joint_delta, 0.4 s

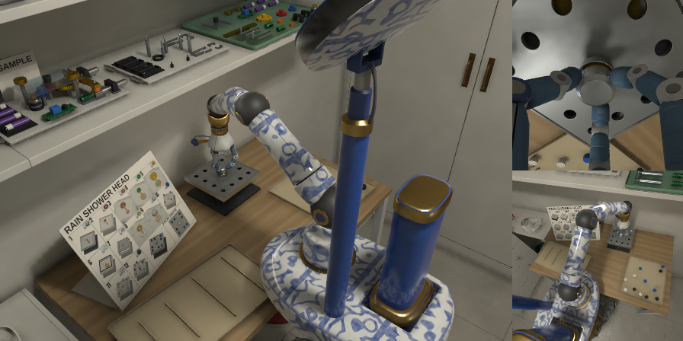R joints 0 51 -25 74 23 60 43, 612 -142 121, 0 1 -100, 32 -95 -1, 30, tips 0 -24 146, 20 10 146, -18 14 146. Torso joints 578. Base. Camera -408 829 1118, 53 -61 -59, -76 -65 -2

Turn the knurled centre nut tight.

R441526391504596524957485t500512495i484493493m513487492 B500500500
